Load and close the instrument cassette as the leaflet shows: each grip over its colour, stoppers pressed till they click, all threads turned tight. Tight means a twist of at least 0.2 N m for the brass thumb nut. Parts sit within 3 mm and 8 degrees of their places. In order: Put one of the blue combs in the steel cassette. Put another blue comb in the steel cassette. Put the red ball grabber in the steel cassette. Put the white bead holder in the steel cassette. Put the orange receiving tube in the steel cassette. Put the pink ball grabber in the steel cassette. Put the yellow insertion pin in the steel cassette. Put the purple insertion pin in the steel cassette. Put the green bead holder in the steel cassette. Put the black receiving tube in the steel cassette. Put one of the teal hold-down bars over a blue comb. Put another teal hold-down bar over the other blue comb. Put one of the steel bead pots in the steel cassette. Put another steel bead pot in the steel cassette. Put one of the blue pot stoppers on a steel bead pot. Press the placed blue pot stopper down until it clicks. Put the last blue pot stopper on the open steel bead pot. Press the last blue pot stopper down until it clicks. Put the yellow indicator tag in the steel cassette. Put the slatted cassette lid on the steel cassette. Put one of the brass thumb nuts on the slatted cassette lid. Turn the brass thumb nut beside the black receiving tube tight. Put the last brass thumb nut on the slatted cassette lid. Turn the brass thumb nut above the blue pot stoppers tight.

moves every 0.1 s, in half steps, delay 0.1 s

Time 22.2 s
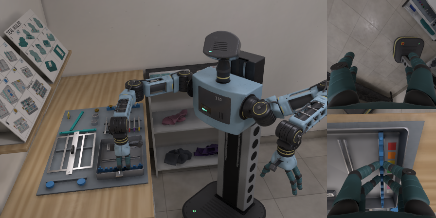C531 R441734519498600498508498400002t519491630i519509631m481510631r481492630e452680596 L596716468500600501432499574112t519566631i519434631m481434631r481566631e654652519

R499504503501500494500
hold
hold
R499500503
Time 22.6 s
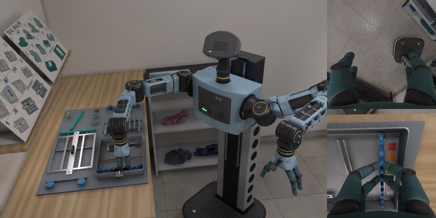C531 R441735519501600499508499400002t519491630i519509631m481510631r481492630e453681596 L596716468500600501432499574112t519566631i519434631m481434631r481566631e654652519

hold
hold
Rt500508497i500485493m500485492r500514493
Rt500499500i500499500m500501500r500501500
Rt500498500i500502500m500502500r500498500
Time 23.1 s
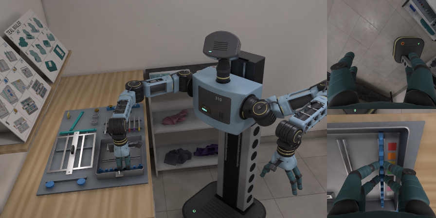C531 R441735519501600499508499400002t519491631i519510631m481510631r481491630e453681596 L596716468500600501432499574112t519566631i519434631m481434631r481566631e654652519

Rt500496500i500504500m500504500r500496500
hold
hold
Rt500498500i500502500r500498500
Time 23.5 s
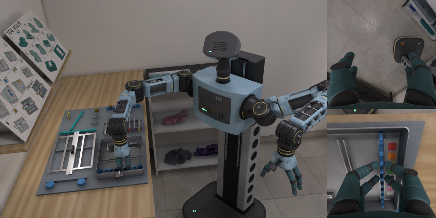C531 R441735519501600499508499400012t519486631i519514631m481514631r481487631e453681596 L596716468500600501432499574112t519566631i519434631m481434631r481566631e654652519

Rm500501500r500498500
R499492503m500501500r500498500
R499480503t500499500i500501500
R500456510
R499432523r500499500
R497422551
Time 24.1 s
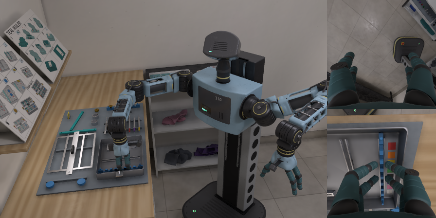C531 R441733519501600499508499400014t519485631i519515631m481515631r481485631e452680596 L596716468500600501432499574112t519566631i519434631m481434631r481566631e654652519

R492426583e478466576
R489448614t500497500i500503500m500503500r500497500
R488470633
R487488643
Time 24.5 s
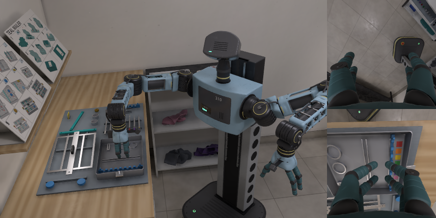C531 R440721532500600498508498400017t519483631i519516631m481516631r481483631e448675612 L597716468500600501432499574112t519566631i519434631m481434631r481566631e654652519

R487500646
R488504647
R488508647
R488508647504500499500
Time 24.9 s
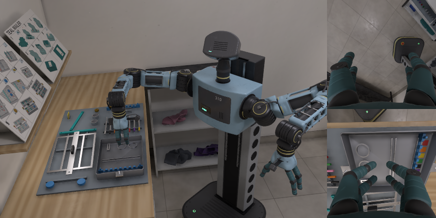C531 R438720555500600497508497400020t519482631i519518631m481518631r481482631e448677634 L596716468500600501432499574112t519566631i519434631m481434631r481566631e654652519

R488510647
R488508647
R489508646
R489508646
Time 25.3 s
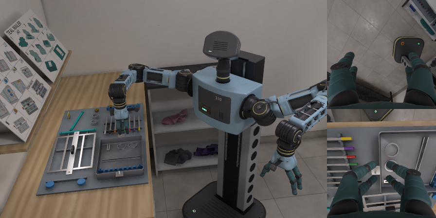C531 R435721577500600498508498400020t519482631i519518631m481518631r481482631e454680654 L596716468500600501432499574112t519566631i519434631m481434631r481566631e653652519

R488508644502498499500
R487508646
R487510646
R488510647503500501500e585522584
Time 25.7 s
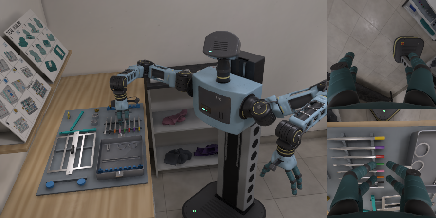C531 R433723600500600498509498400020t519482631i519518631m481518631r481482631e466683671 L596716468500600501432499574112t519566631i519434631m481434631r481566631e653652519

R488508647e587524573 Le500500500
R489508646e589526565
R489508646
R489510646
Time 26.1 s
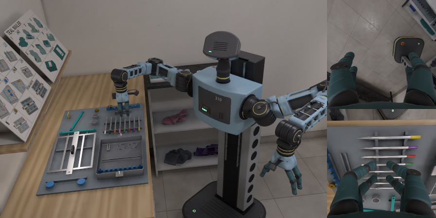C531 R431724623500600499509499400020t519482631i519518631m481518631r481482631e480687683 L596716469500600500432499574112t519566631i519434631m481434631r481566631e653652519

R488510644
R489514642503498501500e573498532
R488518637
R490524619
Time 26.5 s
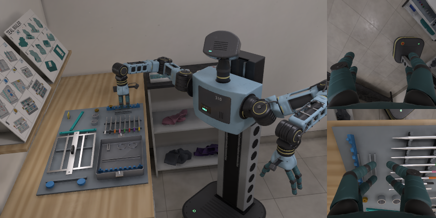C531 R429725643500600499509499400020t519482631i519518631m481518631r481482631e489688687 L596716469500600500432499574112t519566631i519434631m481434631r481566631e653652519

R493526588
R496524554
hold
hold
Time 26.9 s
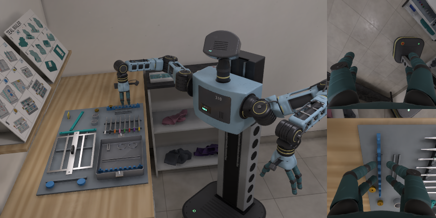C531 R428730659500600499510499400020t519482631i519518631m481518631r481482631e497687690 L596716469500600500432500574112t519566631i519434631m481434631r481566631e653652519

R499502503
hold
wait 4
R501500497
hold
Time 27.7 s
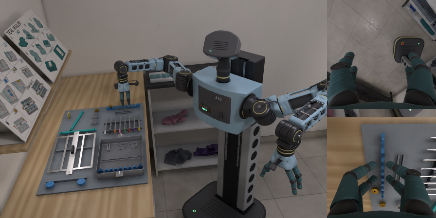C531 R428730660500600500510500400020t519482631i519518631m481518631r481482631e497687690 L596716469500600500432500574112t519566631i519434631m481434631r481566631e653652519

hold
R502498499
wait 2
R502508499
R502516499
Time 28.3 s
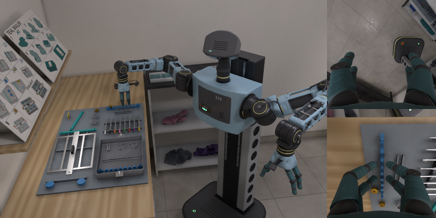C531 R428730659500600500510500400020t519482631i519518631m481518631r481482631e497687690 L596716469500600500432500574112t519566631i519434631m481434631r481566631e653652519

R502522499
R502524499
R502524499
R502522499
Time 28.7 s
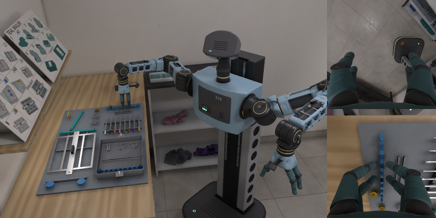C531 R428734659500600500510500400020t519482631i519518631m481518631r481482631e497687690 L596716469500600500432500574112t519566631i519434631m481434631r481566631e653652519

hold
hold
hold
Rt500505500i500495500m500495500r500504500
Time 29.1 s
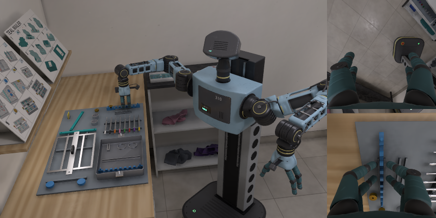C531 R428736659500600500510500400020t519482631i519518631m481518631r481482631e498687690 L596716469500600500432500574112t519566631i519434631m481434631r481566631e653652519

R500500500
Ri500495500m500495500r500504500
Rt500505500i500495500m500495500r500504500
Ri500495500m500495500r500504500
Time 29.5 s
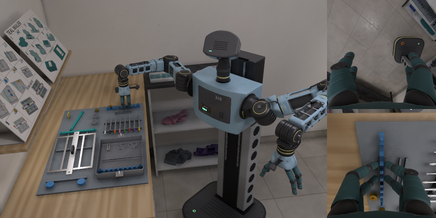C531 R428736659500600500510500400009t519487631i519513631m481513631r481486631e498687690 L596716469500600500432500574112t519566631i519434631m481434631r481566631e653652519

Rt500505500i500495500m500495500r500504500
Rt500499500i500497500m500495500r500504500
Rt500501500i500498500m500499500r500501500
Rt500508497i500488495m500489495r500510496
Rt500516492i500478488m500479488r500520489
Rt500519490i500472483m500472483r500527484
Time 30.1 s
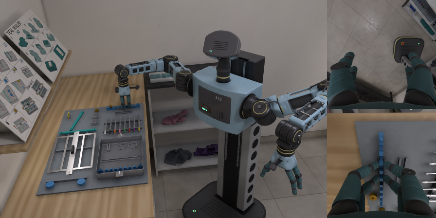C531 R428736659500600500510500400003t519490631i519509631m481509631r481489631e498687690 L596716469500600500432500574112t519566631i519434631m481434631r481566631e653652519

R502486499
R502470496
R502448479
R504432456i500473483
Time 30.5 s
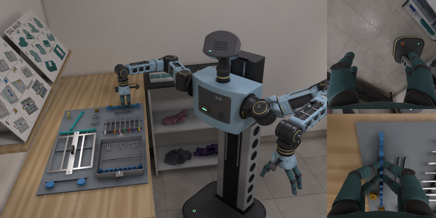C531 R428734659500600500510500400001t519491630i519509631m481509631r481491630e498687690 L596716469500600500432500574112t519566631i519434631m481434631r481566631e653652519

R508434421e462482490
R511448390
R514466369
R515480360500500500500
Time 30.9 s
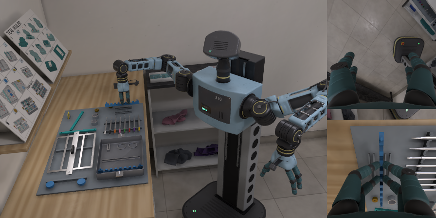C531 R429724646500600500510500400001t519491630i519509631m481509631r481491630e490684688 L596716469500600500432500574112t519566631i519434631m481434631r481566631e653652519

R514488356
R516494355
R516494355498500501500
R518496354
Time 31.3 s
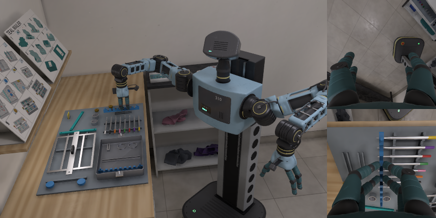C531 R431722627500600501510501400001t519491630i519509631m481509631r481491630e480683683 L596716469500600500432500574112t519566631i519434631m481434631r481566631e653652519

R516496355
R516496355
R516494355
R516494355e423494393
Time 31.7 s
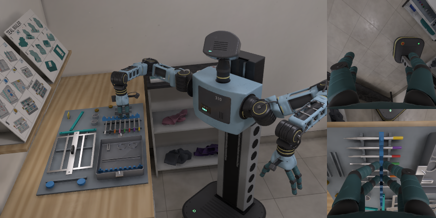C531 R434721601499600501510501400001t519491630i519509631m481509631r481491630e462682667 L596716469500600500432500574112t519566631i519434631m481434631r481566631e653652519

R515494353e430490385
R515494353e439484381
R516494355497500502500e448488373
R516494355e459490370
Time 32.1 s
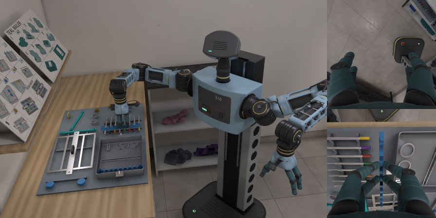C531 R435721580500600501510501400001t519491630i519509631m481509631r481491630e453681653 L596716468500600500432500574112t519566631i519434631m481434631r481566631e653652519

R516496355e470488365
R516500355
R515510360499500503500
R514518373
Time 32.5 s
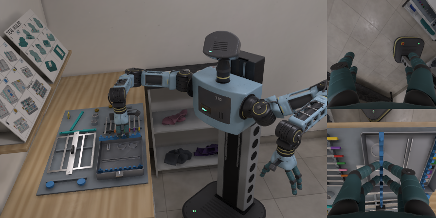C531 R438720554499600500510501400001t519491630i519509631m481509631r481491630e447679626 L596716468500600500432500574112t519566631i519434631m481434631r481566631e654653519

R510530405
R507532439
R501524470497500502500
R500514490
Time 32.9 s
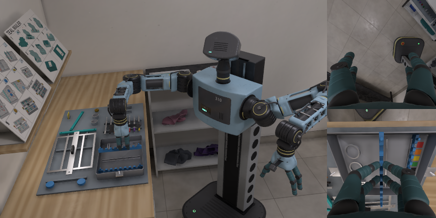C531 R440724539498600501510501400001t519491630i519509631m481509631r481491630e447680614 L596716468500600501432499574112t519566631i519434631m481434631r481566631e654653519

hold
hold
hold
hold
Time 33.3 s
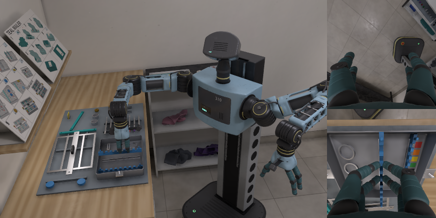C531 R440726538498600500510500400001t519491630i519509631m481509631r481491630e447681614 L596716468500600501432499574112t519566631i519434631m481434631r481566631e654653519

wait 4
R501502504
R501508504
R501514504
R501520504500498500500
R501524504
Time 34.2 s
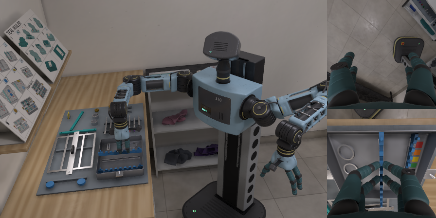C531 R440727539498600500510500400001t519491630i519509631m481509631r481491630e447681614 L596716468500600501432499574112t519566631i519434631m481434631r481566631e654653519

R501526504
R501520502
R501512502
hold
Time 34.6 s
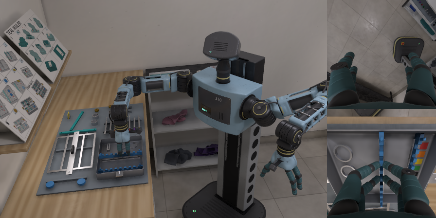C531 R440731539498600500511500401001t519491630i519509631m481509631r481491630e447683615 L596716468500600501432499574112t519566631i519434631m481434631r481566631e654653519

hold
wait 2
R501502502
R501504502
R501506502
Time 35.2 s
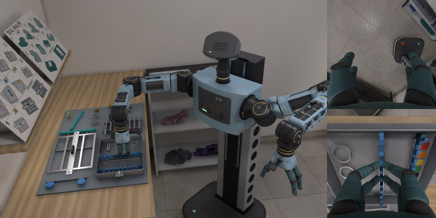C531 R440731539498600500510500401001t519491630i519509631m481509631r481491630e447683615 L596716468500600501432499574112t519566631i519434631m481434631r481566631e654653519

R499506503
R499506503
R499506503
hold
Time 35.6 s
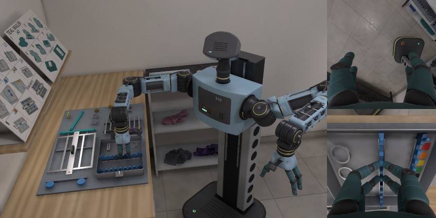C531 R440732539498600500511500401001t519491630i519509631m481509631r481491630e447684615 L596716468500600501432499574112t519566631i519434631m481434631r481566631e654653519

R501504502
R501504502
R501504502
hold
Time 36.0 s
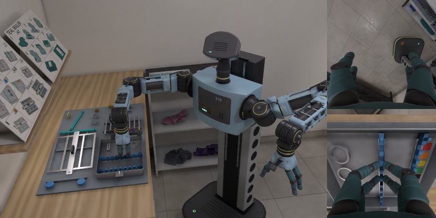C531 R440733539498600500510500401001t519491630i519509631m481509631r481491630e447684615 L596716468500600501432499574112t519566631i519434631m481434631r481566631e654653519

hold
R501498502t500516492i500472483m500473483
R500496500
R500498500
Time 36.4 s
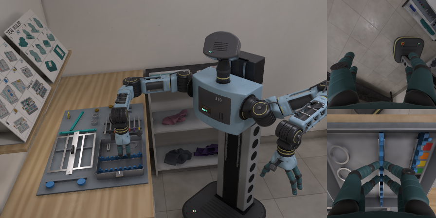C531 R440733539498600500511500401001t519491630i519509631m481508631r481491630e447684615 L596716468500600501432499574112t519566631i519434631m481434631r481566631e654653519

R500500500
R501502502
R499504503
hold
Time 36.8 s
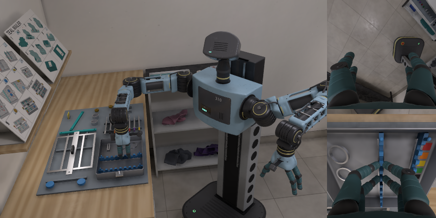C531 R440734538498600500510500401001t519491630i519509631m481508631r481490630e447684615 L596716468500600501432499574112t519566631i519434631m481434631r481566631e654653519

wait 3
R502500503
R502502503499500498500
R501504502501500497500
R501506502499500496500
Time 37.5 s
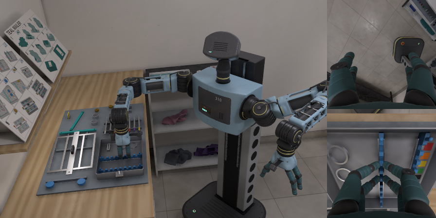C531 R440734539498600500510500401001t519491630i519509631m481508631r481490630e447684615 L596716468500600501432499574112t519566631i519434631m481434631r481566631e654653519

hold
hold
hold
hold
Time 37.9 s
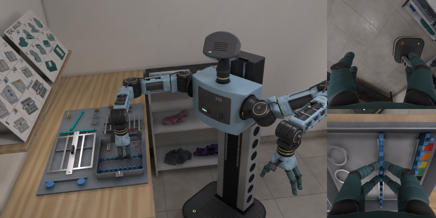C531 R440735539500600500510500401001t519491630i519509631m481508631r481490630e447685615 L596716468500600501432499574112t519566631i519434631m481434631r481566631e654653519

Rt500509497i500485493m500486493r500513494
Rt500499500i500499500m500501500r500501500
Rt500498500i500502500m500502500r500498500
Rt500496500i500504500m500504500r500496500
hold
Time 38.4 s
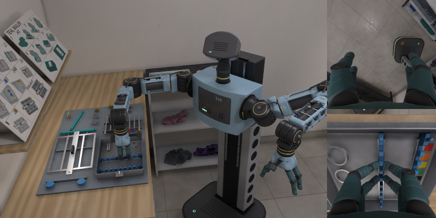C531 R440735539500600500510500401006t519488631i519511632m481511631r481488631e447685615 L596716468500600501432499574112t519566631i519434631m481434631r481566631e654653519

hold
Rt500499500i500503500m500503500
Rt500499500r500499500
R499490503t500499500
R499478503t500499500
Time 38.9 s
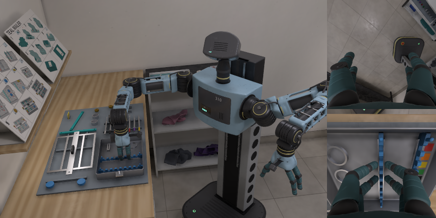C531 R440735539500600500510500401013t519485631i519515631m481515631r481485631e447685615 L596716468500600501432499574112t519566631i519434631m481434631r481566631e654653519

R500454507500498500500
R500426517500492500500r500499500
R500410542500476500500e498466528
R498412574499454498500e497468563
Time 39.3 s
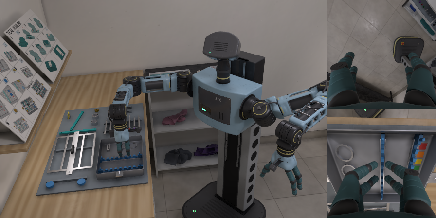C531 R440725541500600500515500401014t519485631i519515631m481515631r481485631e447682616 L596716468500600501432499574112t519566631i519434631m481434631r481566631e654653519

R495436608498436497500t500502499i500496498m500497499r500503499e500478598
R494470631498422497500t500508497i500487495m500488495r500512496
R494498643499414496500t500503499i500494498m500495498r500504499
R495516647499410496500t500508497i500487495m500487495r500512495
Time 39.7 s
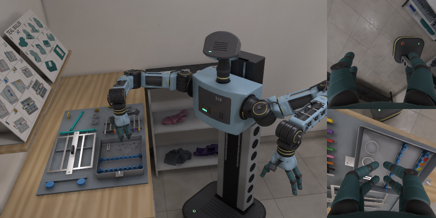C531 R439718559501600498551498414001t519490629i519507628m481508628r481491629e447680634 L596716468500600501432499574112t519566631i519434631m481434631r481566631e654653519

R495526647499408496500t500500501i500500501m500500501r500501501
R495530650501408497500t500497502i500507503m500506503r500495503
R496532649501408497500
R496532649501410497500t500497501
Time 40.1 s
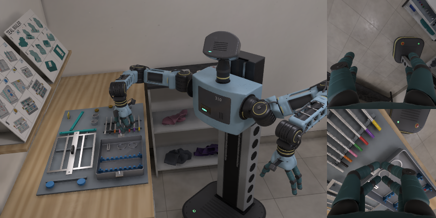C531 R438722582503600498586496449005t519488631i519510630m481511630r481489631e454683655 L596716468500600501432499574112t519566631i519434631m481434631r481566631e654653519

R497532646499410496500
R496534642499414496500r500499500
R497532622501426497500
R498530592501444497500
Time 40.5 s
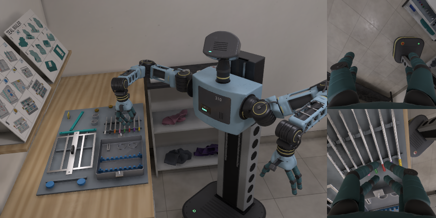C531 R437728604506600499600494493009t519487631i519513631m481513631r481487631e466683672 L596716469500600501432499574112t519566631i519434631m481434631r481566631e653653519

R499522559502464499500
R502514530500480500500
hold
hold
